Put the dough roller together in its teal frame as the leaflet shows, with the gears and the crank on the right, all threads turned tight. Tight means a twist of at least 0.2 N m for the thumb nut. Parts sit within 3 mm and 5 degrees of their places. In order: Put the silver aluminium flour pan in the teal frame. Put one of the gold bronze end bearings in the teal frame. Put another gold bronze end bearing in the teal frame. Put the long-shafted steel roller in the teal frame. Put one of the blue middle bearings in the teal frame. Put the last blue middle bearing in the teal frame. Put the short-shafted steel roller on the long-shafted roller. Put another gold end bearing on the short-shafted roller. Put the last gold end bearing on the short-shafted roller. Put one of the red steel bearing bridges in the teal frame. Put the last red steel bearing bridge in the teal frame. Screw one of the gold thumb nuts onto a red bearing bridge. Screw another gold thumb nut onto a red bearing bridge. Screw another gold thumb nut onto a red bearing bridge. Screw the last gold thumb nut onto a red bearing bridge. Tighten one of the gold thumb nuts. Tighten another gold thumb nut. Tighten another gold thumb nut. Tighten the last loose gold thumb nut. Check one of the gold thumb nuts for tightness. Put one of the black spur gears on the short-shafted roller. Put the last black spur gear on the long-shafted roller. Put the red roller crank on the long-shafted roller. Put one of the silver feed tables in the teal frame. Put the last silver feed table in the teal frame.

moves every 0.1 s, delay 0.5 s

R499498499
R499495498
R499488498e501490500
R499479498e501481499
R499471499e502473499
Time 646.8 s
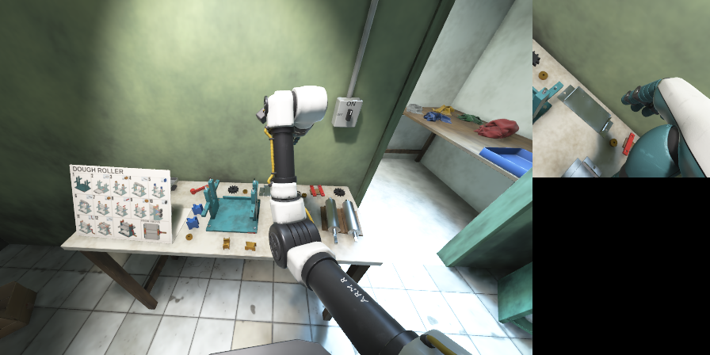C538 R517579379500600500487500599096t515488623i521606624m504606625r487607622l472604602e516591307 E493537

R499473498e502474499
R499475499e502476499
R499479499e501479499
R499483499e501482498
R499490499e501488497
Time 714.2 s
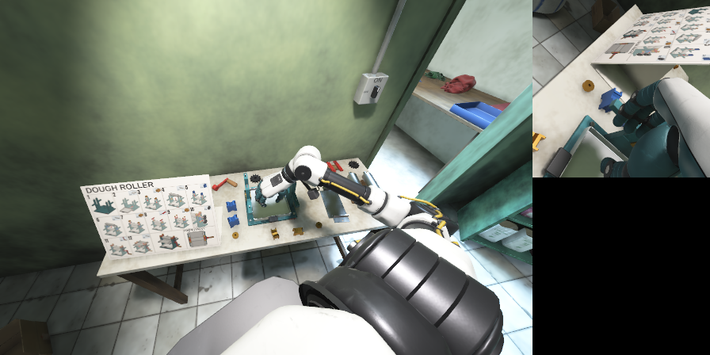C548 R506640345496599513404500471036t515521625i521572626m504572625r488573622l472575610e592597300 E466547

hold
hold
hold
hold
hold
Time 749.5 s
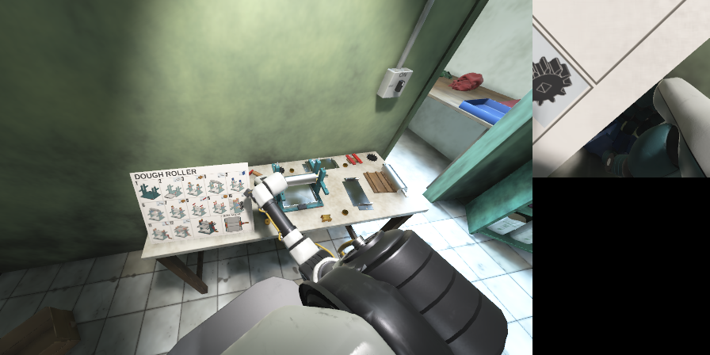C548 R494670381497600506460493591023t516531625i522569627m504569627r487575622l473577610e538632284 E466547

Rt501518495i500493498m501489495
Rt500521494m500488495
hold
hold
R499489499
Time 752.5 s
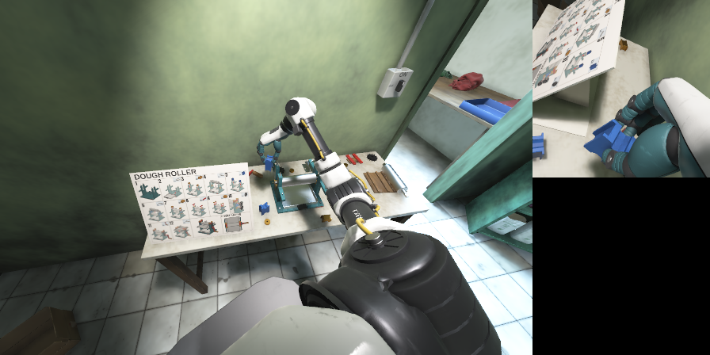C548 R504618383496599486400497506018t516530625i521564627m503561626r487575622l473577610e557601322 E466547

R501514497500496501500
R500504498
hold
hold
hold
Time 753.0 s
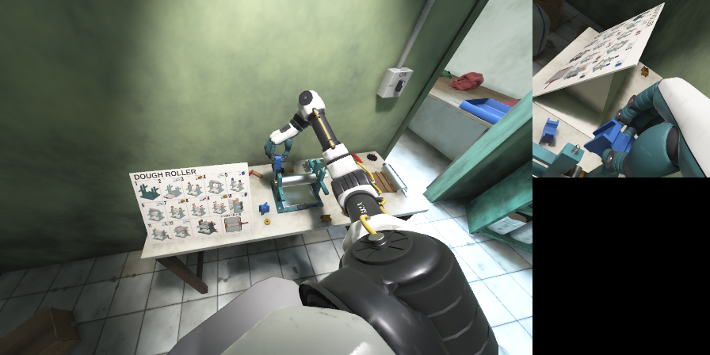C548 R512619384491599486403488478018t516530625i521564627m503561626r487575622l473577610e559595326 E466547

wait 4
R500498498501499500500
R500498498502498499500
R500499498503497498500
R500500498503497498500
R500500498503497498500
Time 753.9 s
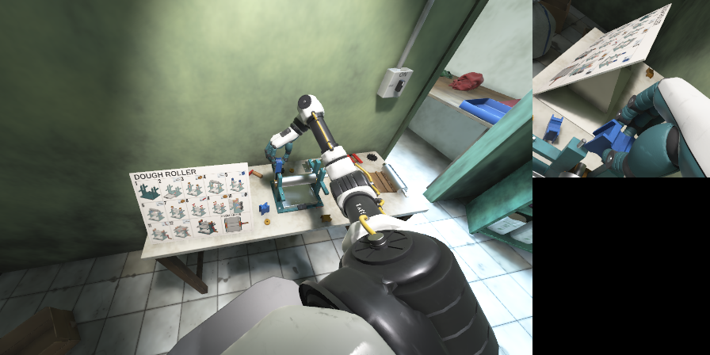C548 R513622384490599486404487476018t516530625i521564627m503561626r487575622l473577610e559596325 E466547

R500500498503497498500
R499499498504497498500
R500499498504497498500
R500499498503497498500
R500500498503497498500
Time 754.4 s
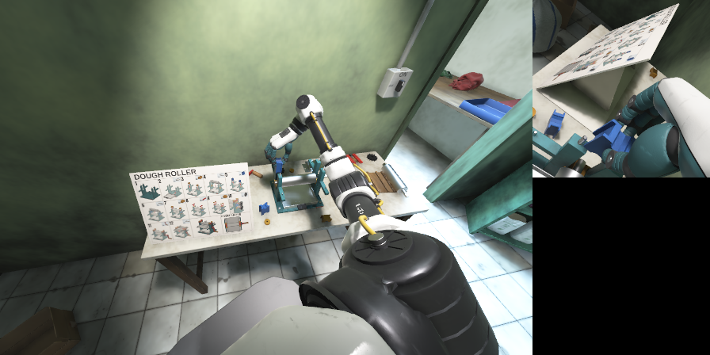C548 R513622384493599490405490472018t516530625i521564627m503561626r487575622l473577610e558597325 E466547

R500500499503497498500
R500501498
R499501498
R499502498
R499502499
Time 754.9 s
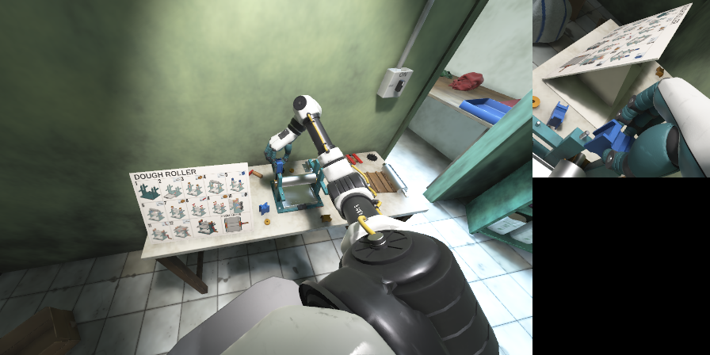C548 R513623384497600495406495466018t516530625i521564627m503561626r487575622l473577610e557598325 E466547

R500501499
R500501498
R500501498
R500501498
hold
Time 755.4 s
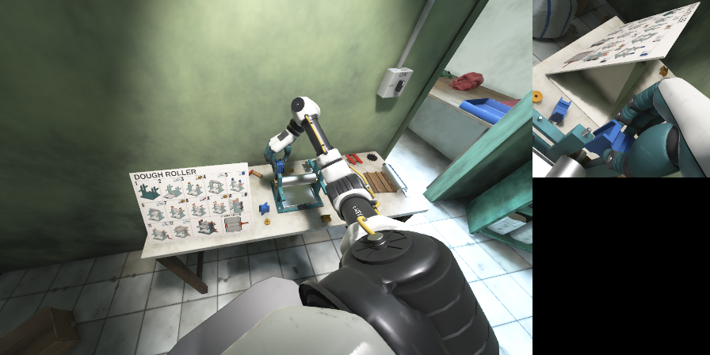C548 R513625384498600497407498464018t516530625i521564627m503561626r487575622l473577610e556599325 E466547

hold
hold
R500506498
R500515498
R499523498
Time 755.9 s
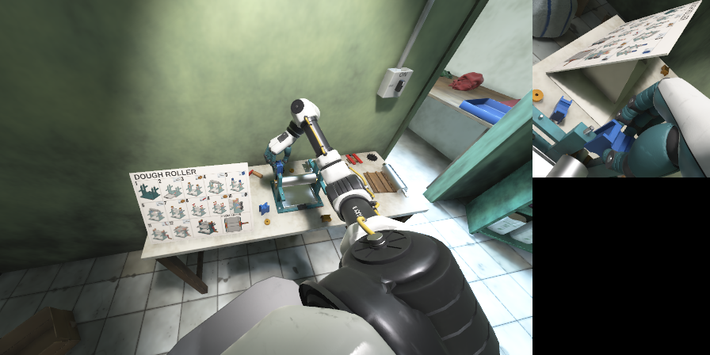C548 R513626384498600497407498464018t516530625i521564627m503561626r487575622l473577610e556599324 E466547

R499526499
R500525498
R500520498
R500514498
R500510498
R500505498
